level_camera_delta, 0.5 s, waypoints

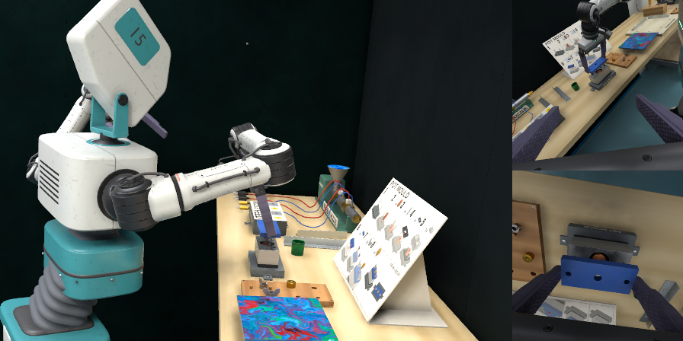R 74 467 1598, 34 94 3, -7 0 100, 119. L -311 294 1827, 77 48 -43, -57 22 -79, 128. Base. Camera 1493, 2 19 98, 100 -8 0

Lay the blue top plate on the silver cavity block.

R500529500500500500490 L500500500 B500500500
